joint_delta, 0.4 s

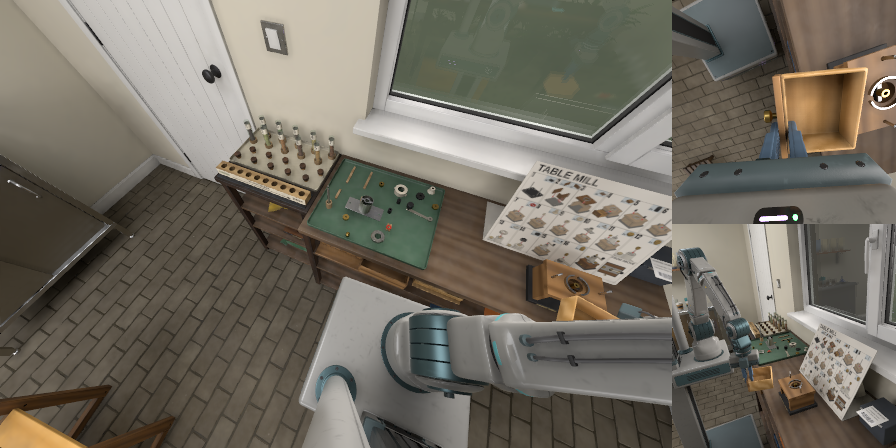R joints 77 24 9 120 -5 37 -138, 211 -399 162, 1 0 -100, 96 -28 1, 11. Torso joints 540. Base. Camera -14 173 755, 47 18 -87, 35 -94 0

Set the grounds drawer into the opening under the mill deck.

R514623506429456450414489
